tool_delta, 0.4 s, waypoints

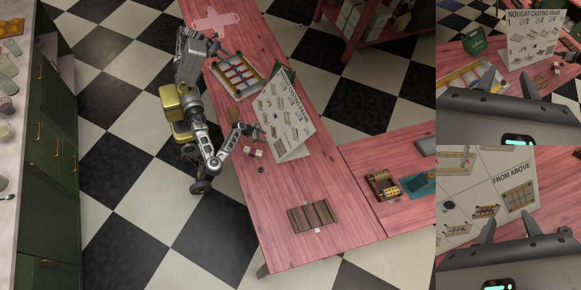R 236 1466 876, 79 61 1, 1 0 -100, 55. L 10 1264 1352, 80 53 -27, -32 0 -95, 52. Base. Camera 2547, -3 87 49, 100 3 0

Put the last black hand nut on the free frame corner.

R429644507507500494503 L500500500 B500500500
